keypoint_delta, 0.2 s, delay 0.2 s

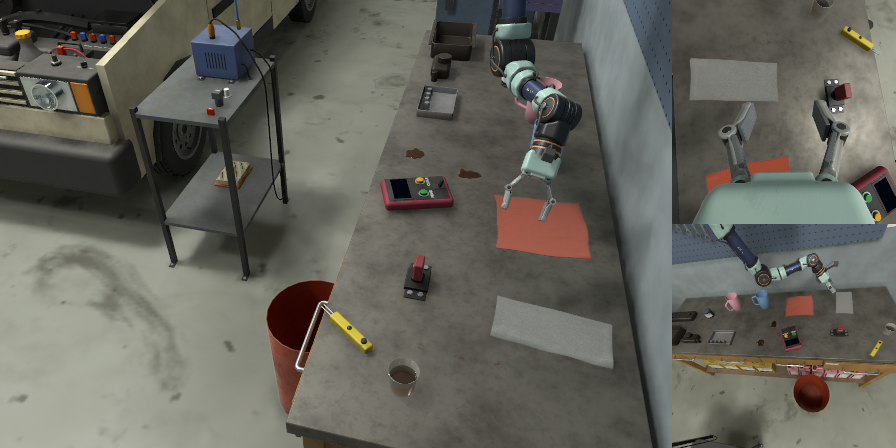R 413 806 993, -34 74 -58, -93 -16 34, 73. Base. Camera 1911, -1 64 76, 100 1 0

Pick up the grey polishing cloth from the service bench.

R523464405543507515535527495
